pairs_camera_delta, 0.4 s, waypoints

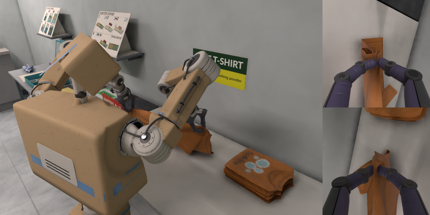R 191 95 1153, 54 62 57, -46 78 -42, 0, tips 0 -9 145, 0 8 146. L -163 3 1379, 25 56 79, 46 -78 41, 0, tips 0 10 144, 0 -6 143. Base. Camera 1579, -5 -90 -44

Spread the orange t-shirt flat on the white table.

R: position x=+0 y=-1 z=+1 rotation rx=+0.5 ry=+0.1 rz=-0.1 thumb thumb_x=+0 thumb_y=+11 thumb_z=-5 index index_x=+0 index_y=-17 index_z=-8 | L: position x=+1 y=-1 z=+1 rotation rx=+0.2 ry=+0.3 rz=-0.6 thumb thumb_x=+0 thumb_y=-24 thumb_z=-14 index index_x=+0 index_y=+31 index_z=-21 | base forward=+0 left=+0 turn_left=+0.0
